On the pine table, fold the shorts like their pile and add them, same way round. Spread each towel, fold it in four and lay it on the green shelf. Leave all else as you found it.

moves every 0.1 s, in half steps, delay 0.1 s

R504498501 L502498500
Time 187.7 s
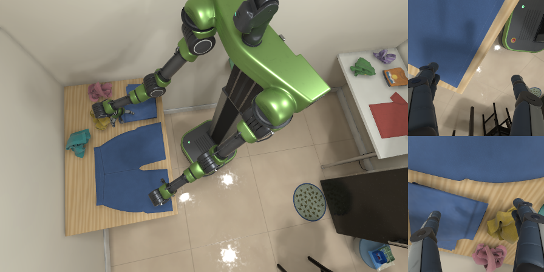C572 R394844383500600500417500444126t500425646i512574647m488574647e457759400 L479855267500600500583500556126t500575645i512426647m488426647e531765300

B502500502
B508502506
B517503512
B525505518
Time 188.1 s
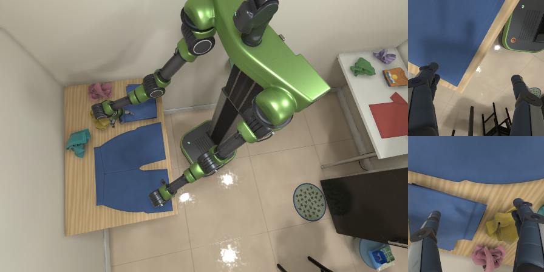C572 R394844381500600500417500444126t500425646i512574647m488574647e456759398 L479855266500600500583500556126t500575645i512426647m488426647e531765299

B533506523
B539508528
B545509532
B548511535
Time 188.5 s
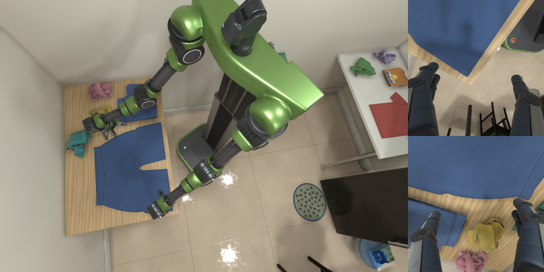C572 R383844357500600500422500438126t500425646i512574647m488574647e445759382 L477855249500600500578500562126t500575645i512426647m488426647e526764288

B551511536
B552511537
B552511538
B550511537
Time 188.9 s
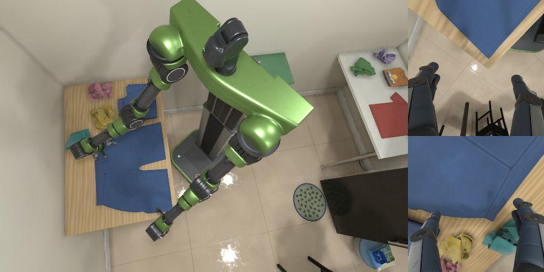C572 R372844323500600500429500430126t500425646i512574647m488574647e432759355 L477855225500600500571500570126t500575645i512426647m488426647e523765270

B547510534
R504496502 B542509530
B537508526
B530506522
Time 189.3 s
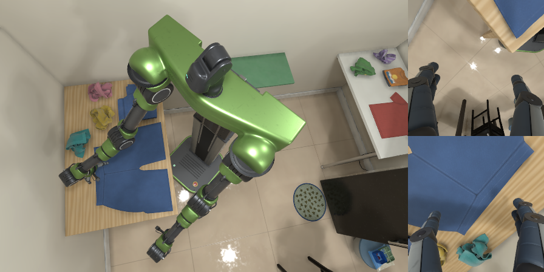C572 R366844290500600500436500423126t500425646i512574647m488574647e422760328 L479855203500600500564499577126t500575645i512426647m488426647e521765252

B522504517
B514503511
L503496506
hold
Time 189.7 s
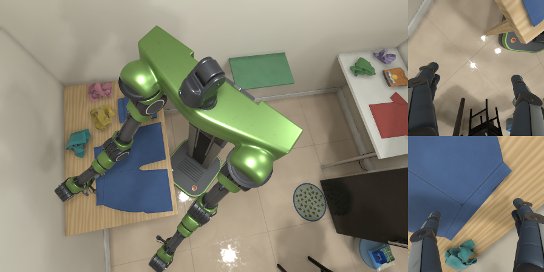C572 R364844276500600500440500420126t500425646i512574647m488574647e418760314 L482855194500600500561500580126t500575645i512426647m488426647e521765243

hold
R501496498500510500500t500508500i500492500m500492500 L500496512500496500500t500491500i500509500m500509500 B501500500
R499498490500522500500t500512500i500488500m500488500 L496498514500490500500t500488500i500512500m500512500
R499498483500532500500t500511500i500489500m500489500 L493500519500486500500t500489500i500511500m500511500
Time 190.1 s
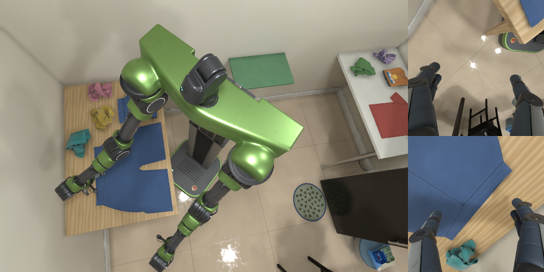C572 R364844277500600500438500422122t500429646i512569647m488569647e418759313 L482855195500600500560500580122t500570646i512431647m488431647e521765243

R501498482500538500500t500510499i500490499m500490499 L494500522500484500500t500489500i500511500m500511500
R504494486500540500500t500511500i500489500m500489500 L496498530500482500500t500489500i500511500m500511500
R504492489500542500500t500511500i500489500m500489500 L497496533500482500500t500489500i500511500m500511500
R503492488500542500500t500512500i500488500m500488500 L497496536500480500500t500489500i500511500m500511500
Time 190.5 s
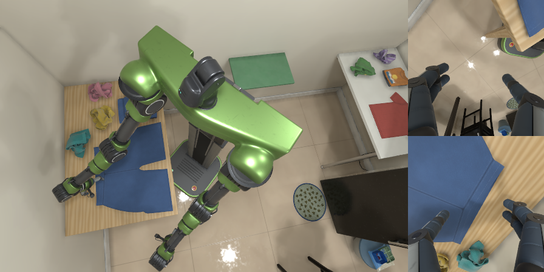C572 R364844273500600500423500436094t500444646i512555647m488555647e415757311 L480855198500600500552500585093t500556646i512445647m488445647e522767245

R502494485500544500500t500511500i500489500m500489500 L494496534500480500500t500489500i500511500m500511500
R501496482500546500500t500511500i500489500m500489500 L494498534500480500500t500489500i500511500m500511500
R500496481500546500500t500511500i500488500m500488500 L492498533499480502500t500489500i500511500m500511500
R501496482500548500500t500512500i500488500m500488500 L494496534499478502500t500489500i500512500m500512500
